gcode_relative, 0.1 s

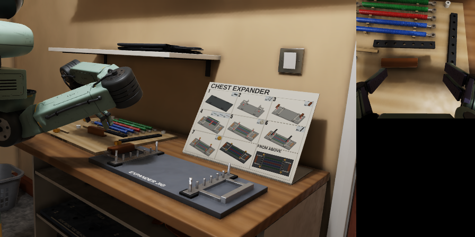R 596 87 70, 49 3 -87, 5 -100 0, 120. Base. Camera -177 -998 354, 75 64 -19, 66 -75 5

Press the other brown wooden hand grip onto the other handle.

G91 G1 X3.5 Y12.1 Z-1.0 A0.2 B-2.0 C0.1 S120.0
